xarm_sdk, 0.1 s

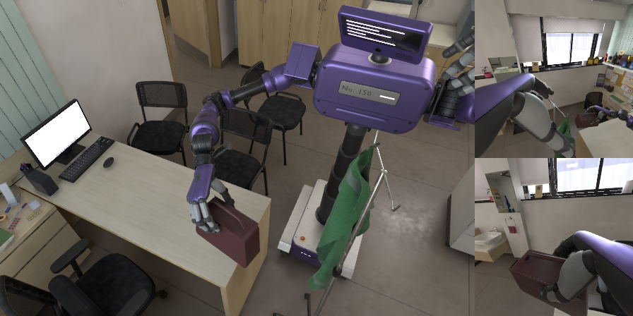R 870 -383 468, 16 63 -76, 99 -9 13, 94, tips 25 22 218, 37 144 219, 7 142 219, -22 139 213, -48 150 191. L 519 191 1135, 13 -59 -80, -99 0 -15, 168, tips 26 19 216, 37 -182 218, 7 -183 219, -22 -184 213, -49 -181 180. Camera 1472 24 1593, -60 -33 -72, -45 89 -3
right.set_servo_cartesian([870.1, -383.2, 468.5, 170.6, -39.5, 90.6])
right.set_gripper_position(478)
right.move_thumb(25.0, 22.0, 217.7)
right.move_index(36.5, 143.7, 219.4)
right.move_middle(6.7, 141.7, 219.1)
right.move_ring(-22.0, 138.7, 213.0)
right.move_little(-48.2, 150.3, 191.2)
left.set_servo_cartesian([519.2, 190.7, 1134.6, -169.0, -35.6, -96.4])
left.set_gripper_position(850)
left.move_thumb(26.3, 18.5, 216.2)
left.move_index(36.8, -182.4, 218.3)
left.move_middle(7.0, -183.0, 219.2)
left.move_ring(-21.9, -184.0, 212.8)
left.move_little(-49.1, -180.8, 180.0)

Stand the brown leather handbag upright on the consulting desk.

right.set_servo_cartesian([856.1, -429.2, 439.2, 172.5, -39.3, 89.0])
right.set_gripper_position(402)
right.move_thumb(26.8, 53.9, 213.7)
right.move_index(35.9, 126.7, 217.6)
right.move_middle(7.2, 132.8, 217.5)
right.move_ring(-21.7, 134.3, 212.6)
left.set_servo_cartesian([518.6, 190.9, 1134.6, -169.0, -35.5, -96.4])
left.move_index(36.9, -182.3, 218.3)
